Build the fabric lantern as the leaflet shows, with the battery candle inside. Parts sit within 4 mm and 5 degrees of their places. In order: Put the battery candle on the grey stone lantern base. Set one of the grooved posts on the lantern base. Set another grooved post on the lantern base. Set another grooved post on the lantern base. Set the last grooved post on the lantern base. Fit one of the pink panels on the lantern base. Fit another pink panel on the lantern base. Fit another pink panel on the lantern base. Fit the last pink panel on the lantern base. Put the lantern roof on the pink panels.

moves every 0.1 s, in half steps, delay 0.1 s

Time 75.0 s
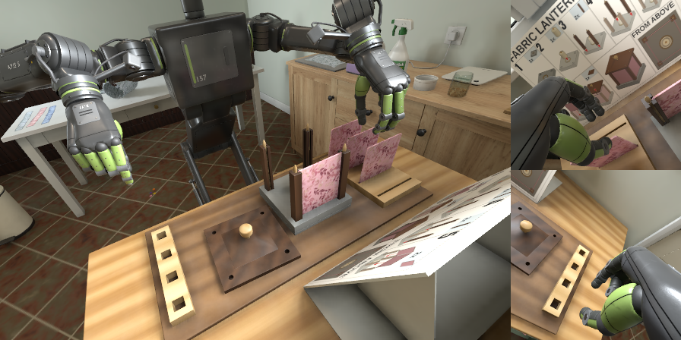C536 R429562343501600499545499411017t515524625i515569625m506543574r490540566l478539560e346524393 L554564369498600501456498590029t515475624i523431625m506431625r490460566l479461559e568543455

L556538533
L530540520500498500500
L512530509
hold
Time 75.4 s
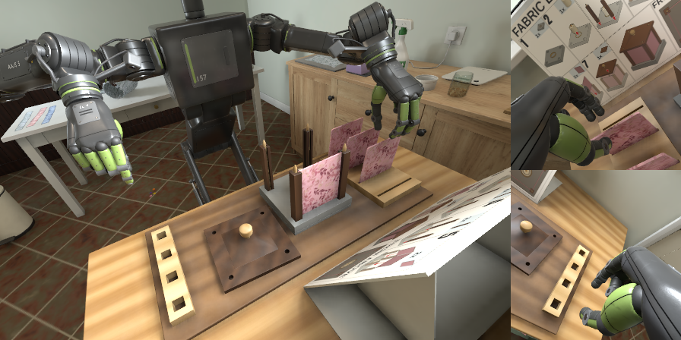C536 R429562343501600499545499411017t515524625i515569625m506543574r490540566l478539560e346524393 L564573375499600500454499589029t515475624i523431625m506431625r490460566l479461559e573548466

hold
hold
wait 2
L498498501
hold
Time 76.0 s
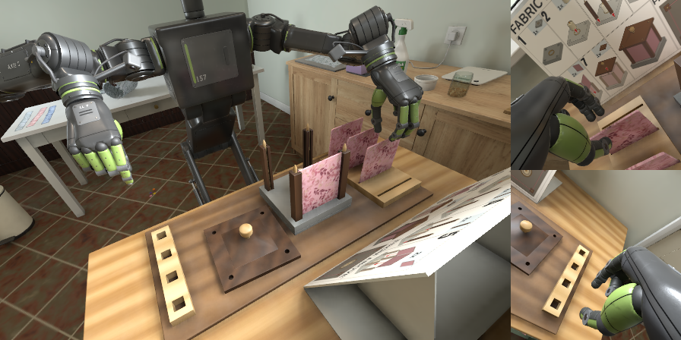C536 R429562343501600499545499411017t515524625i515569625m506543574r490540566l478539560e346524393 L564573375499600500454499589029t515475624i523431625m506431625r490460566l479461559e573549467

hold
hold
L500516503t500494500i500504500m500505500
L501536502
L501542502i500504500m500505500
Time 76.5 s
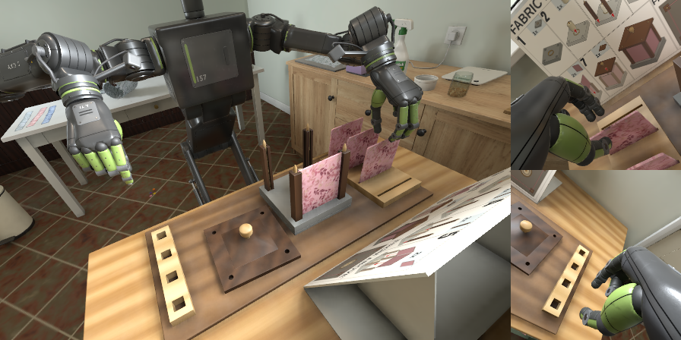C536 R429562343501600499545499411017t515524625i515569625m506543574r490540566l478539560e346524393 L564575374499600500454499589028t515475625i523432625m506432625r490460566l479461559e573549467

L501536502500498500500t500496500i500504500m500504500
L500520503t499500500i500499500m500501500
Lt500495499i500502500m500502499r500500499
Lt500499500i500502500m500501500r499500500
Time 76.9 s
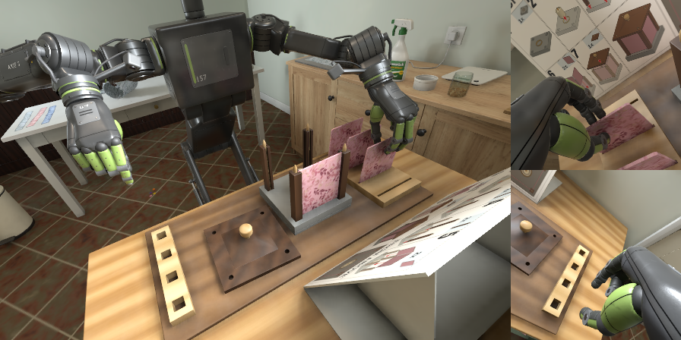C536 R429562343501600499545499411017t515524625i515569625m506543574r490540566l478539560e346524393 L564583374499600501453499589017t515469625i523436625m506437625r490460566l479461559e572553468

Lt500495499m500502500r500500499
Lt500495500i498503500m499503500r500500499l500500499
L501498502t501490498i498506498m499506497
Lt501490498i498506498m499506497r500500499
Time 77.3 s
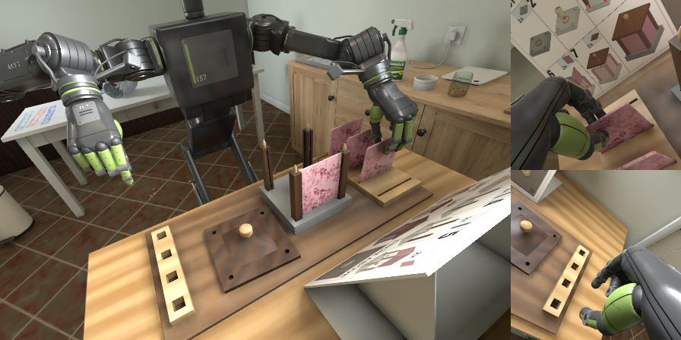C536 R429562343501600499545499411017t515524625i515569625m506543574r490540566l478539560e346524393 L564582374499600501453499589009t515463624i522439625m506440625r490460565l478461559e572553468

Lt502489497i499506498m499506497
Lt501489496i499506498m499506497
Lt502488495i500506498
hold
Lm500506497
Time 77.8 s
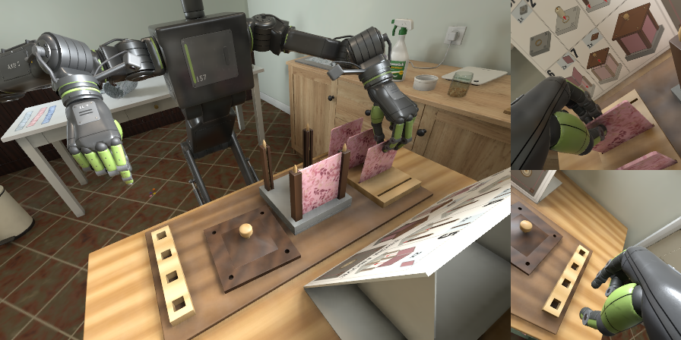C536 R429562343501600499545499411017t515524625i515569625m506543574r490540566l478539560e346524393 L564583374499600501454499589000t516458623i522444623m504444623r490460565l478461558e572553468

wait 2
L500478503
L500458503500502500500
L491442502500514500500e504472492
L483436501500528500500e505466494
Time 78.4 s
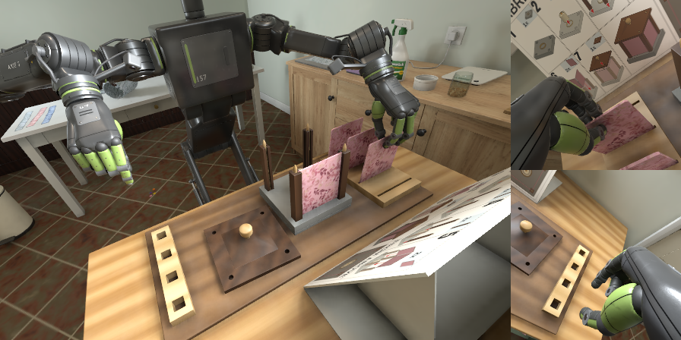C536 R429562343501600499545499411017t515524625i515569625m506543574r490540566l478539560e346524393 L564578374499600501454499589000t516458623i522444624m503444622r490460565l478461558e572551467

L469432499501548502500
L458434497502566503500
L454438495502576503500
L454440495501580502500
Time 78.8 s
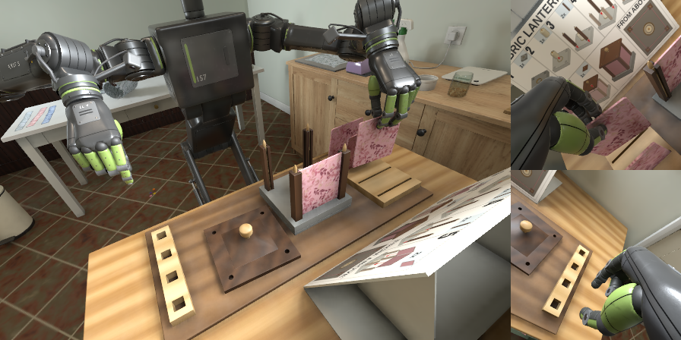C536 R429562343501600499545499411017t515524625i515569625m506543574r490540566l478539560e346524393 L558565374498600502487498599000t517458623i522444624m503445622r490460565l478461558e573545465

L454444495501582502500
L453448498501582502500
L453448498501582502500
L450446498501580502500
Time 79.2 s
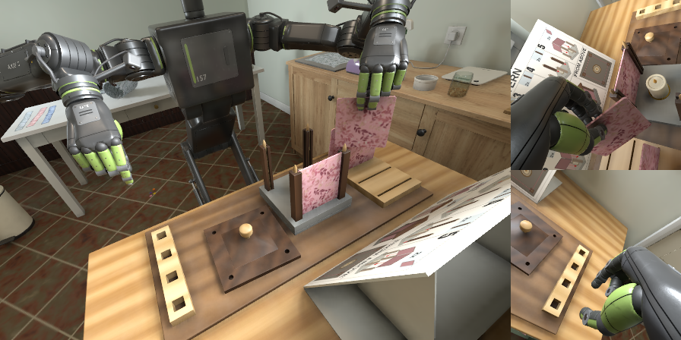C536 R429562343501600499545499411017t515524625i515569625m506543574r490540566l478539560e346524393 L548553372499600504546497589000t517458623i522444624m503445622r490460565l478461558e569539456

L448442497501578502500
L445442497502570499500
L446450496500554497500
L453464498499536498500
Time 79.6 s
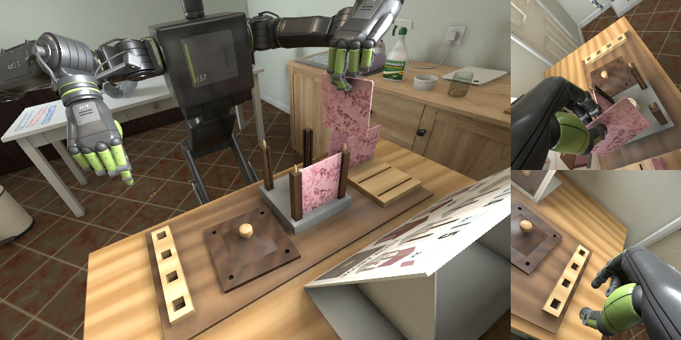C536 R429562343501600499545499411017t515524625i515569625m506543574r490540566l478539560e346524393 L536541371500600505587497550000t517458623i522444624m503445622r490460565l478461558e558529442

L468488502500518500500
L484508502
L497512502
L501506502
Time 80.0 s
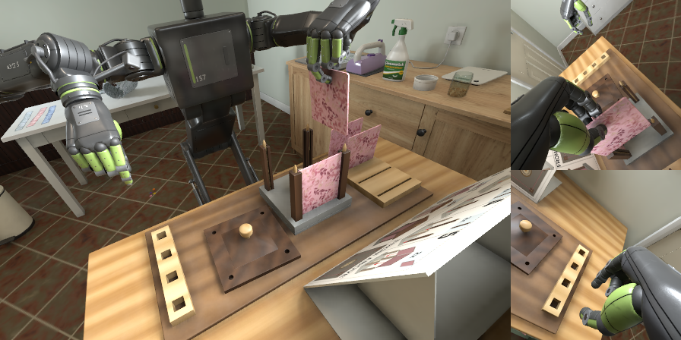C536 R429562343501600499545499411017t515524625i515569625m506543574r490540566l478539560e346524393 L529538370502600505594497534000t517458623i522444624m503445622r490460565l478461558e552526437

hold
hold
hold
hold
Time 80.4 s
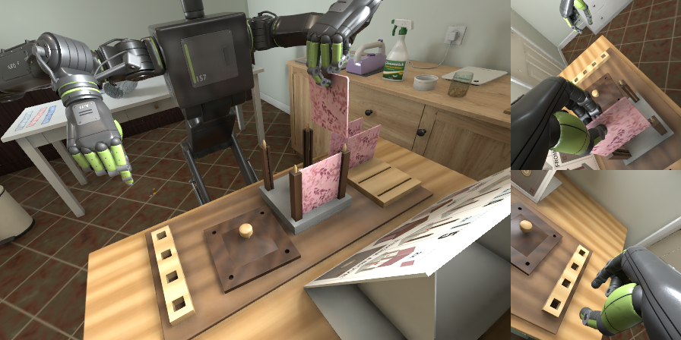C536 R429562343501600499545499411017t515524625i515569625m506543574r490540566l478539560e346524393 L529539370501600505594497535000t517458623i522444624m503445622r490460565l478461558e552526437

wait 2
L502498506
L502500506
hold
L502498503
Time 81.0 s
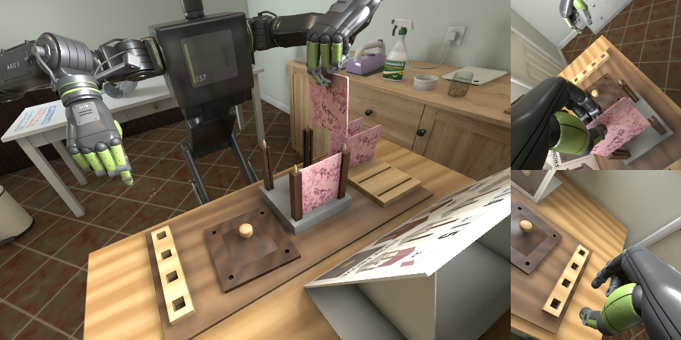C536 R429562343501600499545499411017t515524625i515569625m506543574r490540566l478539560e346524393 L529539370502600505594497535000t517458623i522444624m503445622r490460565l478461558e553527437

hold
hold
L502498506496500508500
L505498506493500518500
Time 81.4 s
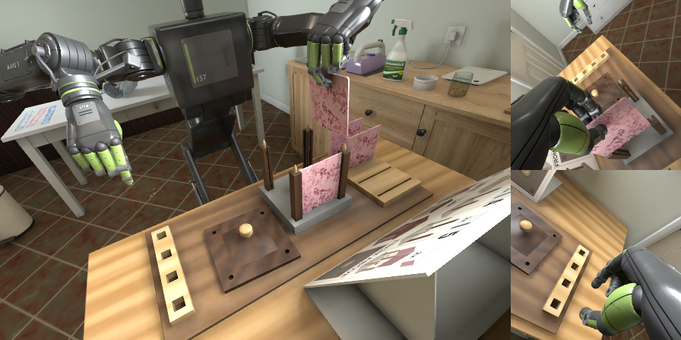C536 R429562343501600499545499411017t515524625i515569625m506543574r490540566l478539560e346524393 L529539370501600505594497535000t517458623i522444624m503445622r490460565l478461558e553527437

L506502505494500515500
L502506503
L500510503
L500514503
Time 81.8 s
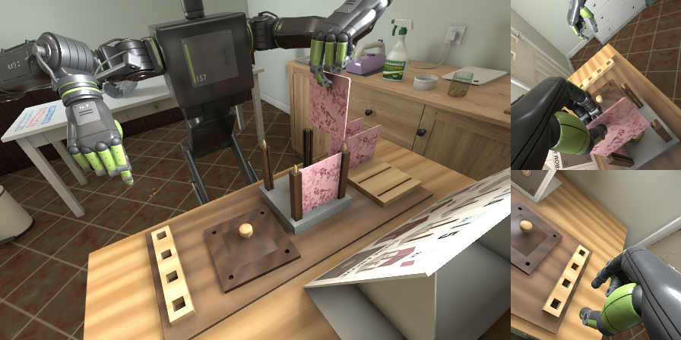C536 R429562343501600499545499411017t515524625i515569625m506543574r490540566l478539560e346524393 L530540370493600501594506535000t517458623i522444624m503445622r490460565l478461558e555530439

L501520504
L501522504
L501522504e508510507
L502522503
